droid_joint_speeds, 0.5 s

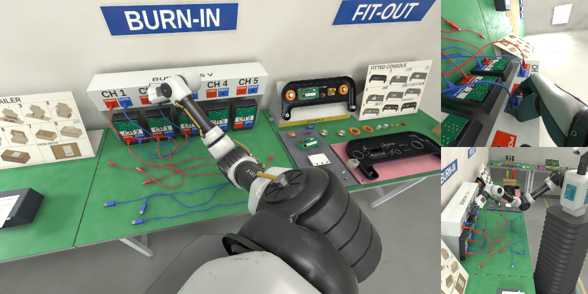R joints 35 25 91 39 -67 -71, 653 -373 243, 63 -36 -69, 54 84 5, 6, tips 18 33 124, 16 65 126, 7 45 63, -10 43 56, -22 42 51. Torso joints 370. Base. Head -49 49. Camera 55 -63 688, 42 -49 -76, -75 -66 2

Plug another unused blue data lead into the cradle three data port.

[-0.16, -0.08, 0.55, -0.11, -0.46, 0.50, 0.87, -0.002, -0.006, 0.000, -0.002, 0.002, 0.000, 0.000, -0.002, 0.016, 0.001, 0.000, 0.014, 0.000, -0.005, 0.013, 0.000, 0.000, 0.000, 0.000, 0.00, 0.00]
